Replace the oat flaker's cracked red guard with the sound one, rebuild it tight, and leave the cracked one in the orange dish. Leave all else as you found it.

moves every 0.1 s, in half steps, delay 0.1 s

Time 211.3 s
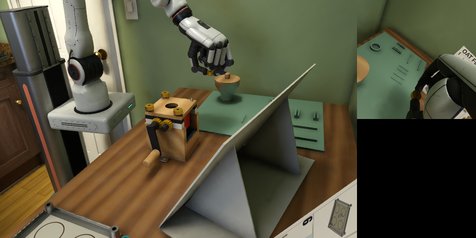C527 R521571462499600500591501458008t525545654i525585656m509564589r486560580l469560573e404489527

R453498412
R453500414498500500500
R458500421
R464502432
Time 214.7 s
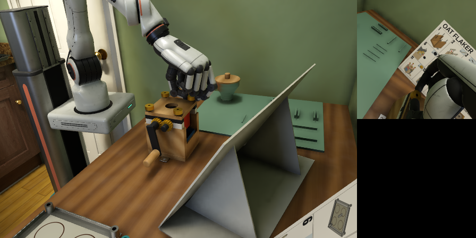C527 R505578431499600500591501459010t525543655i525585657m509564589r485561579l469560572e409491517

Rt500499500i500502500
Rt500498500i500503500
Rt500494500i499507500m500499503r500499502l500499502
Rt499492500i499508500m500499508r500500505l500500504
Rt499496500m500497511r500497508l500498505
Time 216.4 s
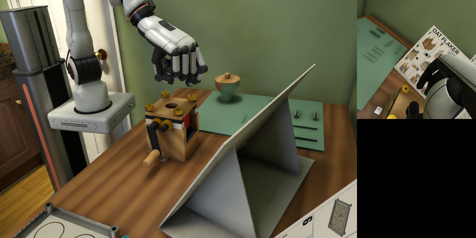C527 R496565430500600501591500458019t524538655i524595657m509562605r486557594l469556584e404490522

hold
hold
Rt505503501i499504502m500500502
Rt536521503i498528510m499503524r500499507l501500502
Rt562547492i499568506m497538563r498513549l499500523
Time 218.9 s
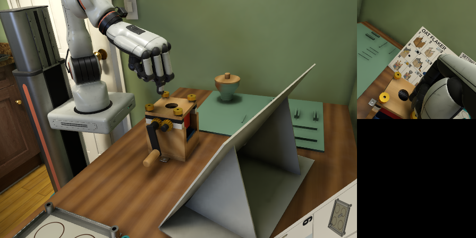C527 R482565424516599498590484459000t530562614i525565676m509562606r486557594l468555585e399489527

R434500477500502484500
R447502481498500488500
R462502487499498492500i500502501
R477502491501500496500
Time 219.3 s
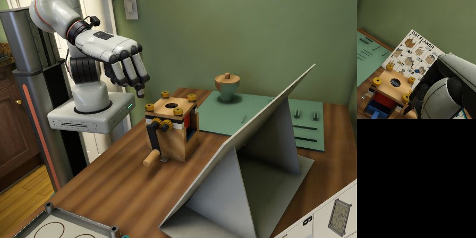C527 R469565420529596496587472459000t530562614i525566676m509562606r486557594l468555585e398489528

R492502497502500498500
hold
hold
hold
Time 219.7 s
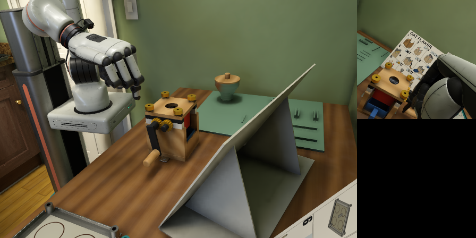C527 R467565419531595497587471459000t530563614i525568677m509562606r486557594l468555585e398489527

R503510506
R504522512
R506528513
R506526511
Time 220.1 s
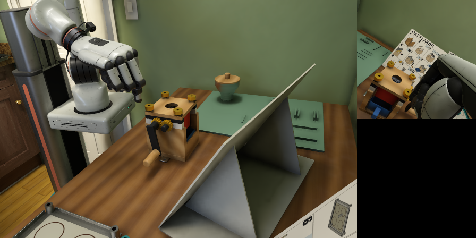C527 R468568420530595497587471459000t530563614i525568677m509562606r486557594l468555585e398489527

R504526512
R506520513
R517512522
R532502526
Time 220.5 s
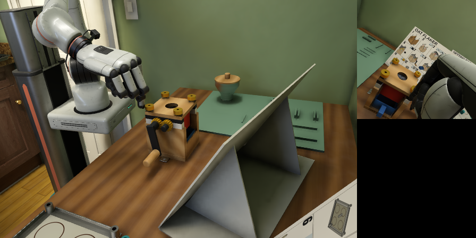C527 R470574423530595497587471459000t530563614i525568677m509562606r486557594l468555585e398489528

R544500512
R547498489
R531498473
R507500467
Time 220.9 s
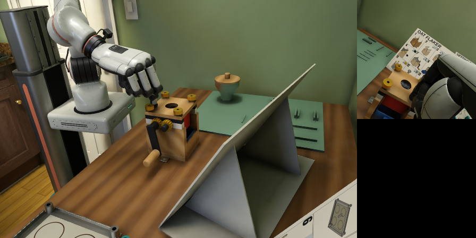C527 R479574423530595497587472459000t530563614i525568677m509562606r486557594l468555585e398489527

R491498469
R482498472498502500500
R477498479i500497499
R474498486i500496499
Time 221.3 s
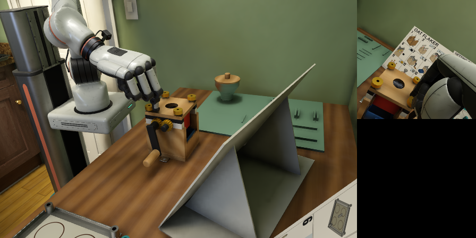C527 R478574417530595497587472459000t530563614i524574679m509562606r486557594l468555585e400489522

R469500498
R467500509i500493498
R469500525i501491497
R478500542
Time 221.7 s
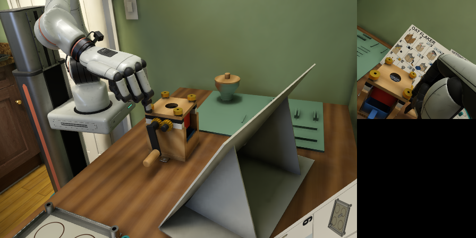C527 R472574416530595496586471459000t530563614i523577679m509562606r486557594l468555585e399489522

R502500554i501490497
R530500552i501490497
R543498520i500498499
R545498492i500502501
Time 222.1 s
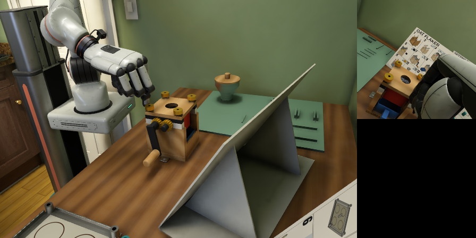C527 R474574425530595496586471459000t530563614i525564675m509562606r486557594l468555585e397489530

R529500474i499503501
R507500467i500503501
R492498469i500502501
R482498472
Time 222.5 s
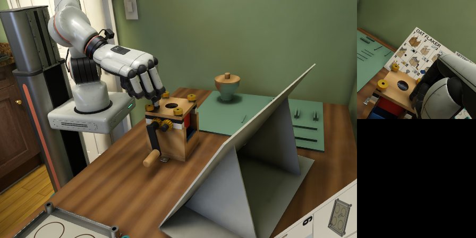C527 R479574421529596497587472459000t530563614i525567677m509562606r486557594l468555585e400489524

R477500479i499500500
R474500486i500496499
R469500496
R467498509i501493498
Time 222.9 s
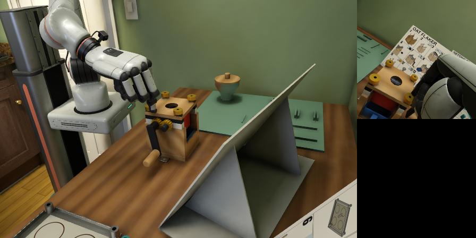C527 R475574416530595496587471459000t530563614i523576679m509562606r486557594l468555585e400489521

R469500525i501491498
R477500540i502486496
R500500553i502484495
R528498555i502487496
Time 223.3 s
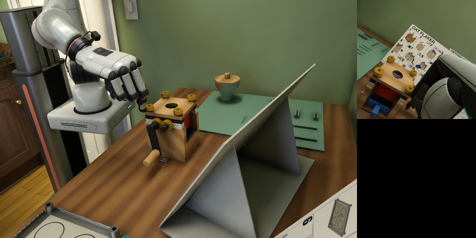C527 R469574419530595495586471458000t530563614i524568677m509562606r486557594l468555585e398489526

R544498524i500499500
R547500491i499503501
R528500472
R505500467i499504501
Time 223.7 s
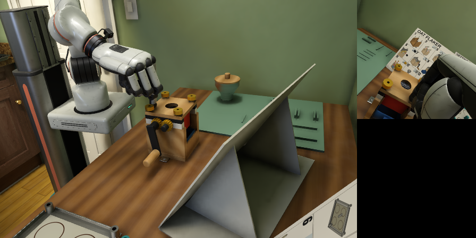C527 R479574423529596497587472459000t530563614i525565676m509562606r486557594l468555585e398489528

R492498469
R482498470
R477500479i501494498
R472498486i501491497
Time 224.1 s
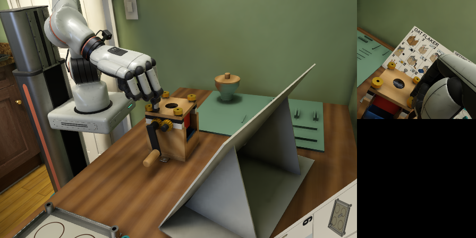C527 R478574417530595497587472459000t530563614i523574678m509562606r486557594l468555585e400489522

R469498498i502490497
R467500509
R469500527
R473500538i502487496
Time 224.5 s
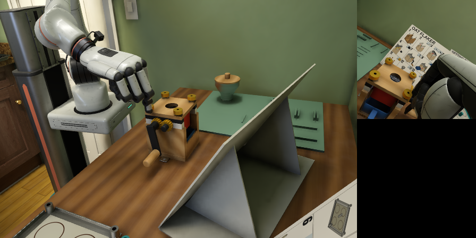C527 R472574416530595496586471459000t530563614i523577680m509562606r486557594l468555585e399489522

R487500534i502486496
hold
Ri500501500
hold
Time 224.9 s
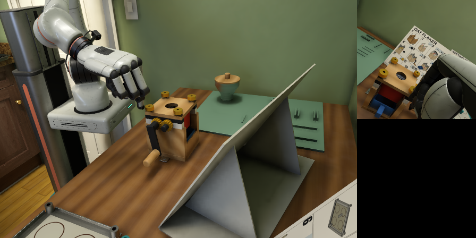C527 R470574421530595496586471459000t530562614i525564675m509562606r486557594l468555585e398489527

hold
Ri500502501
R512498512
R533498532
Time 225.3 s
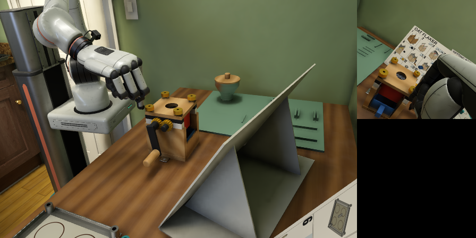C527 R470574421530595496587472459000t530562614i525565676m509562606r486557594l468555585e398489527

R544498526i499503501
R541500492
R525502466
R507500463
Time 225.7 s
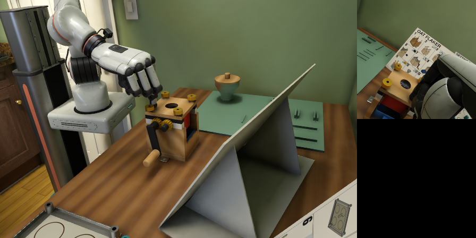C527 R478574423529596497587472459000t530563614i525566676m509562606r486557594l468555585e398489527

R489498467
R478500473
R471500482
R467500493i501494498
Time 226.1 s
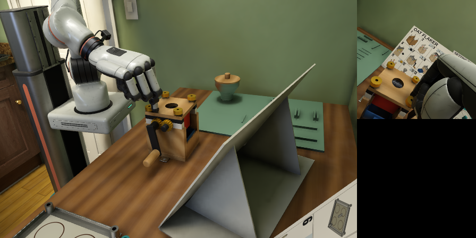C527 R477574417530595497587472459000t530563614i523574679m509562606r486557594l468555585e400489522

R464500503
R464500513i501492498
R470498529i502487496
R484498547i502488496
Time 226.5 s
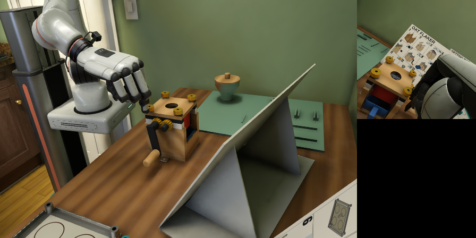C527 R470574417530595496586471459000t530563614i524572678m509562606r486557594l468555585e399489523

R503498550
R519500546i500501500
R538500527
R557500502
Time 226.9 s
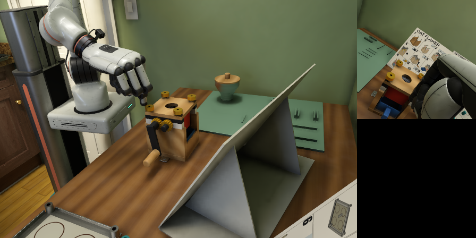C527 R472574427530595496586471459000t530562614i525564675m509562606r486557594l468555585e397489532

R566500480i500502501
R566500466
R559498461
R553498460i499503501
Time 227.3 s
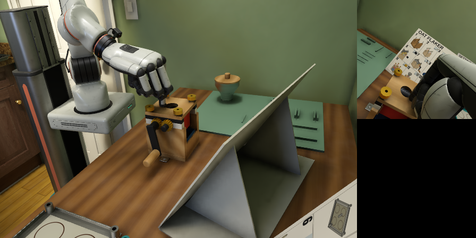C527 R486574422529596497587473459000t530562614i525566676m509562606r486557594l468555585e400489525

R550498467
R551498473
R539498476
R516498469
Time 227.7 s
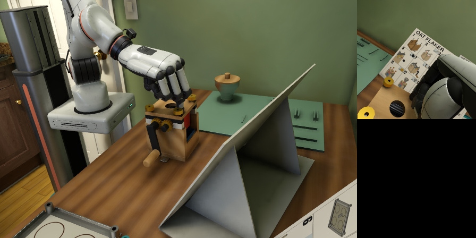C527 R497574415529596497587473459000t530563614i524568677m509562606r486557594l468555585e405491515

R497498468
R488498471
R478498475
R473498482i501496499
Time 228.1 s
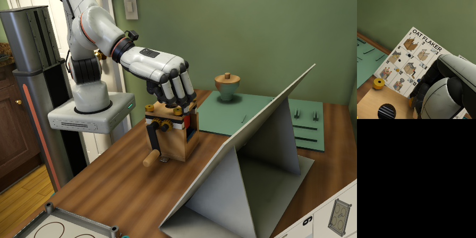C527 R498574409529596497587472459000t530563614i524572678m509562606r486557594l468555585e407492510

R468498490i501494498
R468498503
R468498517i501492498
R470498533i502486496
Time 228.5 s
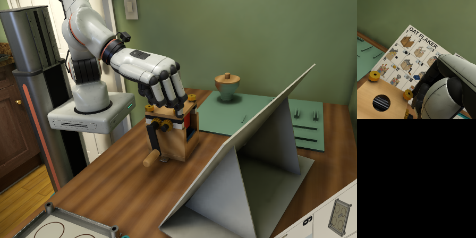C527 R493574407530595496586471459000t530563614i523578680m509562606r486557594l468555585e406492509

R484498547i503482495
R513498559i503483495
R539498545i501492497
R547500505i500501500
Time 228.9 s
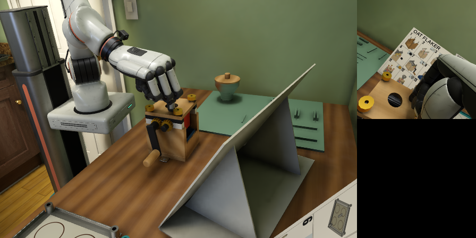C527 R492574416530595496586471459000t530562614i525563675m509562606r486557594l468555585e403490516

R537502479i499505502
R518500469
R497496468i499504502
R486496470
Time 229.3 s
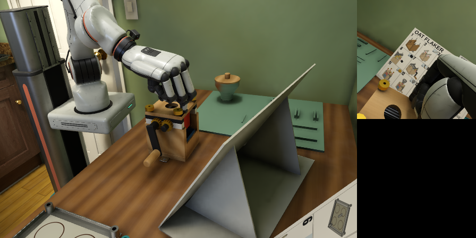C527 R499574412529596497587472459000t530563614i525567676m509562606r486557594l468555585e407491512

R478498475i499500500
R473498482i500497499
R469498492i501495498
R466498503i501494498
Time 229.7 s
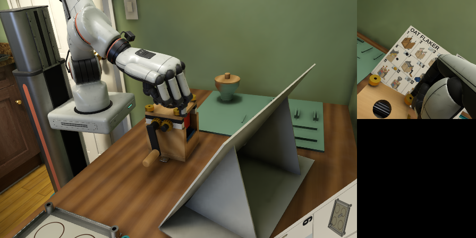C527 R496574407530595497587472459000t530563614i523575679m509562606r486557594l468555585e407492509

R468498517i501495499
R470498533i501491498
R479498537i502488497
Ri503485496
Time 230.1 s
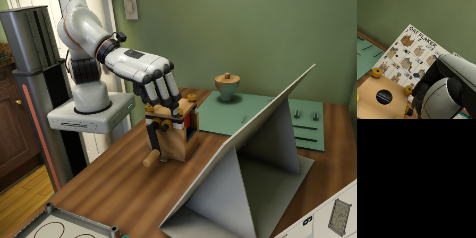C527 R489574409529595495586471458000t530563614i523577680m509562606r486557594l468555585e405491512

Ri502490497
Ri501492497
Ri500499500
Ri499503501
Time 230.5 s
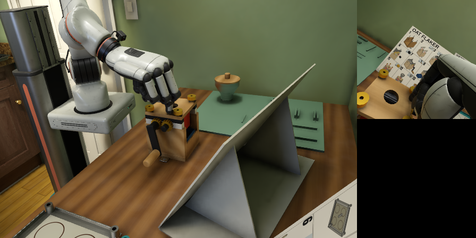C527 R489574412530595496587472459000t530563614i525563675m509562606r486557594l468555585e404491515

hold
R496498501
hold
hold
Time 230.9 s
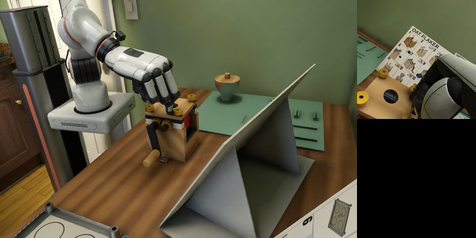C527 R489574412530595496587472459000t530563614i524568677m509562606r486557594l468555585e404491514

hold
R513498518
R527498533
R541498520
R546498493
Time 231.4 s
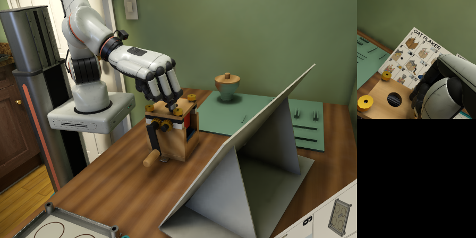C527 R492574415530595497587472459000t530563614i525567677m509562606r486557594l468555585e404490516

R531500473
R507498467i500502501
R491498467
R482500470
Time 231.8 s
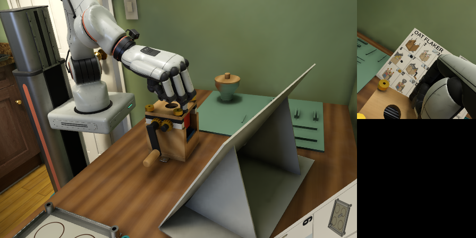C527 R499574412529596497587472459000t530563614i524569677m509562606r486557594l468555585e407492511

R475498479i500497499
R472498488i500497499
R469498498
R469500510i501491497
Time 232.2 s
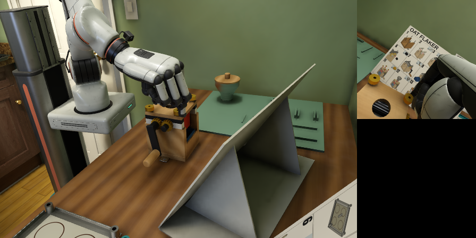C527 R495574407530595497587472459000t530563614i523575679m509562606r486557594l468555585e407492509

R469500525
R479498539i502487496
R510498553i502487496
R542498553i501495499
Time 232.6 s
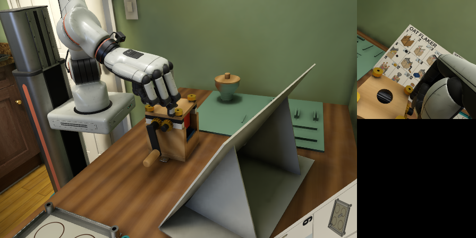C527 R489574410530595495586471458000t530563614i524569677m509562606r486557594l468555585e404491513

R544500514i500501500
R533500475i499503501
R515500462
R497498464i499503501
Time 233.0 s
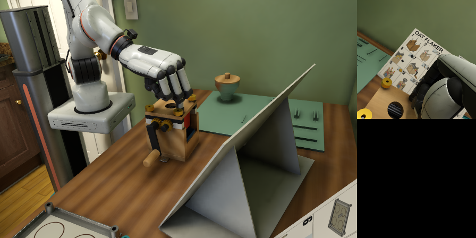C527 R498574414529596497587472459000t530562614i525563675m509562606r486557594l468555585e406491513

R479498467i499504501
R470498476
R466498487i500497499
R464500499i501496499
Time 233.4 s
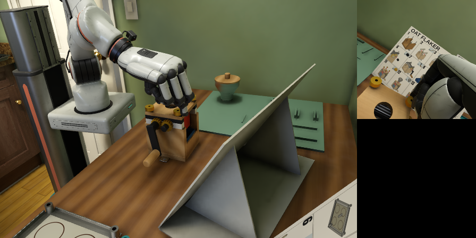C527 R497574408529596497587472459000t530563614i524573678m509562606r486557594l468555585e407492509

R463500509i501495499
R465498521i501493498
R477498538i501494498
R491498552
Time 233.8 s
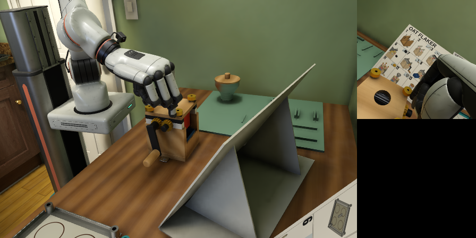C527 R489574408530595496586471459000t530563614i524569677m509562606r486557594l468555585e405491511

R510498559i500501500
R526498567
R534500580
R537498588i500500501
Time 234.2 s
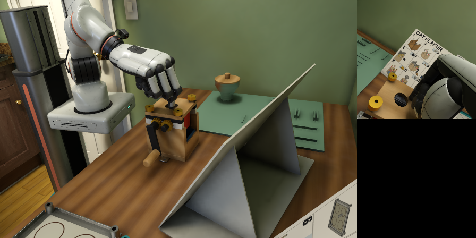C527 R491574421530595496586471459000t530563614i525567676m509562606r486557594l468555585e402490521

R544496581i500501500
R551498561
R554500527
R552500495i499502501
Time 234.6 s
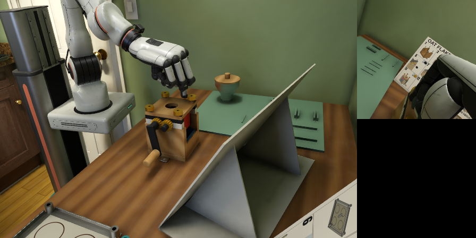C527 R501574437529596496587472459000t530562614i525565676m509562606r486557594l468555585e398489530

R530498471
R505498465
R491498467i499503501
R481498468i500502501
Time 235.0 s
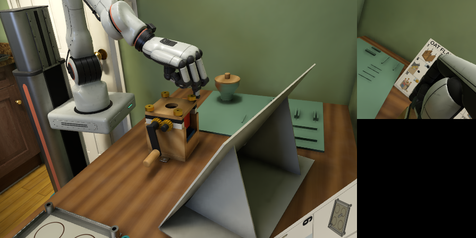C527 R509574434529596497587472459000t530562614i525567677m509562606r486557594l468555585e402489524

R474498473
R471498482i501495499
R469498494i500495499
R467498509
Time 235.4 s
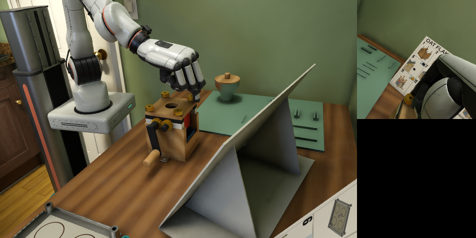C527 R505574429529595496587472459000t530563614i524575679m509562606r486557594l468555585e403489522

R469500525i501493498
R473498534i502485496
R484498531i503481495
R497500523i503484495
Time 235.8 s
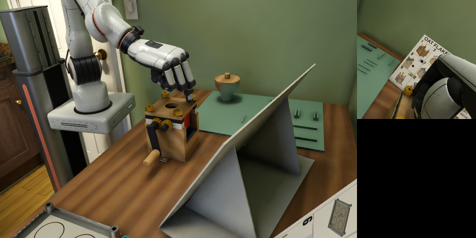C527 R499574431530595495586471458000t530563614i523577679m509562606r486557594l468555585e399489527

Ri501496499
Ri499503501
hold
hold
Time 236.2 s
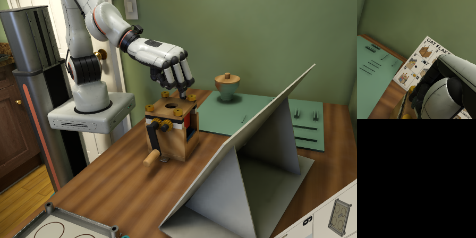C527 R499574434530595496587472459000t530562614i525564676m509562606r486557594l468555585e399489529

R513498518i499503501
R527498533
R541500518
R546500493i500501500
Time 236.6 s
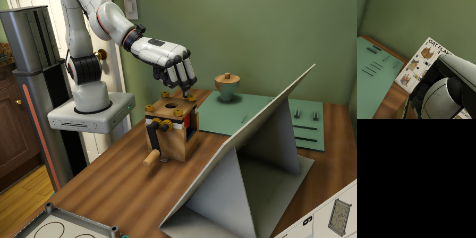C527 R502574437529595496587472459000t530562614i525567677m509562606r486557594l468555585e398489530

R531500473
R507498465
R491496465i499503501
R479498469i499503501
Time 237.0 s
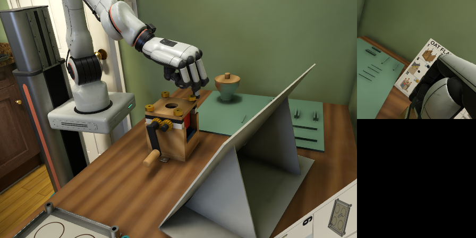C527 R509574434529596497587472459000t530562614i525566676m509562606r486557594l468555585e403489524

R472498476i499501500
R469498484i501496499
R467498497i501494498
R469498510i501493498
